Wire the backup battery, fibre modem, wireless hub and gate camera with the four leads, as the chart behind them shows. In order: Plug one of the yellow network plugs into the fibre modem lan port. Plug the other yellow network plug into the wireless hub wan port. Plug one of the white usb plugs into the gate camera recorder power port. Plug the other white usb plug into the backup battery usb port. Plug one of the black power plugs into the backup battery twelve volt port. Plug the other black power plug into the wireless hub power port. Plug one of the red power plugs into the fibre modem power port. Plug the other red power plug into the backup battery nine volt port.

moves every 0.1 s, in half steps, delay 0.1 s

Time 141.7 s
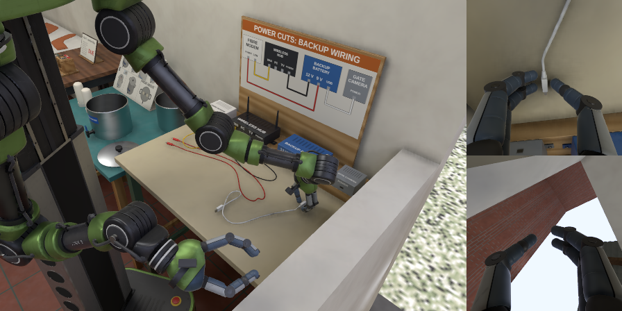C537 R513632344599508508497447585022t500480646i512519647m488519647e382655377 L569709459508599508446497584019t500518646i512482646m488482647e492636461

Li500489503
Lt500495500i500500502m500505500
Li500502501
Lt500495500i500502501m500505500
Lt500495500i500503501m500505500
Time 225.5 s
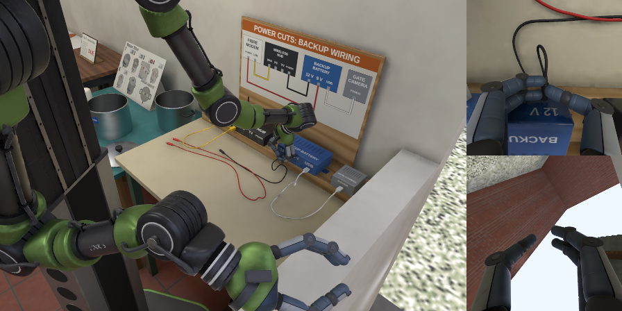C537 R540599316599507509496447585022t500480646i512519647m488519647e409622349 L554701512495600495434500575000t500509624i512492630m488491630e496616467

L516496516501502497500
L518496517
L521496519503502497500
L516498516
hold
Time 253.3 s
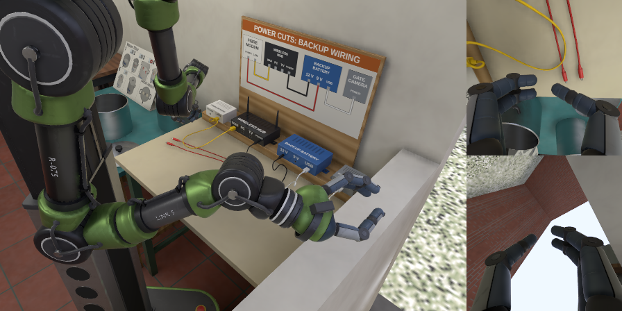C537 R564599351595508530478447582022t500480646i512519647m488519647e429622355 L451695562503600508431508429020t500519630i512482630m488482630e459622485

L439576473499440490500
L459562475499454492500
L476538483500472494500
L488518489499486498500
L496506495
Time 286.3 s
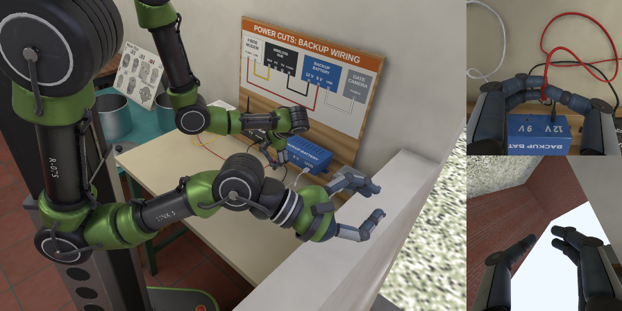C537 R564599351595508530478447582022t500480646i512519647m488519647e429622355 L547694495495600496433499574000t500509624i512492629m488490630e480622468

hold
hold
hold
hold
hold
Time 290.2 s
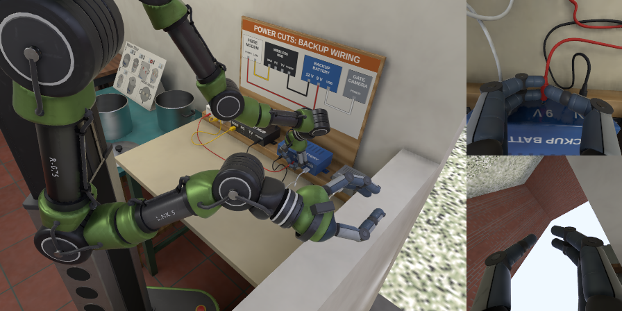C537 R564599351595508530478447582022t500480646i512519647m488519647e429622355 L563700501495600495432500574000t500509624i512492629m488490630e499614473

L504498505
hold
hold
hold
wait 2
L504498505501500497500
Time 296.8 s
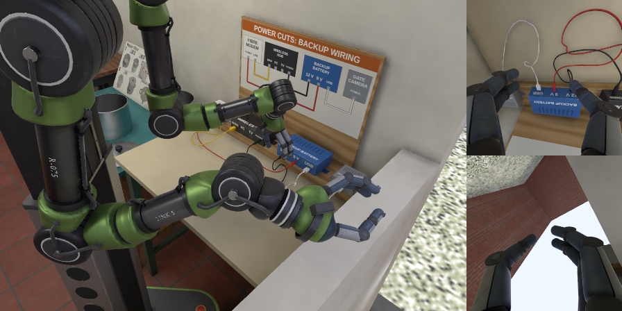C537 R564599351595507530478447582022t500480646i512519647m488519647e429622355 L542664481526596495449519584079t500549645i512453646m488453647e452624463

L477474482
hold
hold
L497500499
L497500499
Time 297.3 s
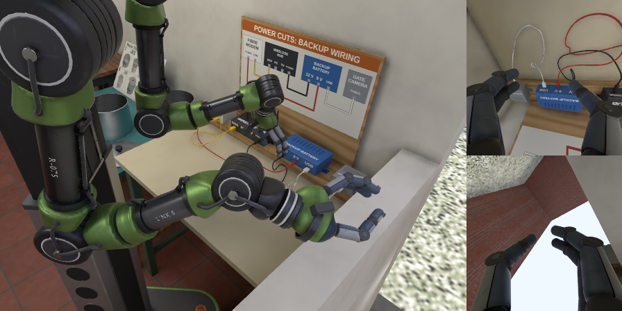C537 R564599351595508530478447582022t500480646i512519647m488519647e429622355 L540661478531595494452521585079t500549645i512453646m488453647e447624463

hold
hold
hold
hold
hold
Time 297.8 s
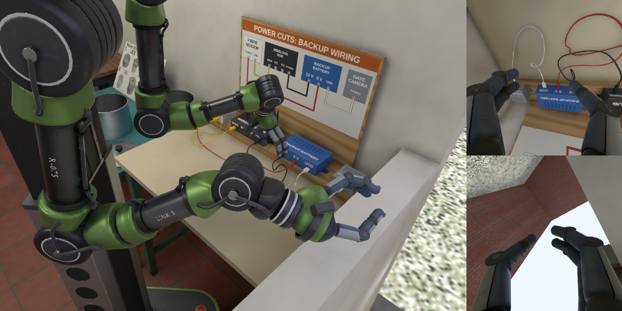C537 R564599351595508530478447582022t500480646i512519647m488519647e429622355 L540661478531595494452521585079t500549645i512453646m488453647e447624463

hold
hold
hold
hold
hold
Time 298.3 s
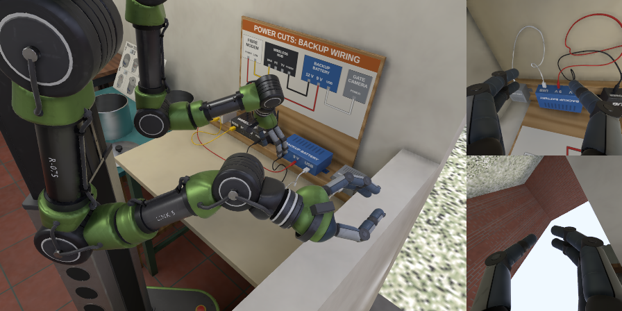C537 R564599351595508530478447582022t500480646i512519647m488519647e429622355 L540661478531595494452521585079t500549645i512453646m488453647e447624463

done
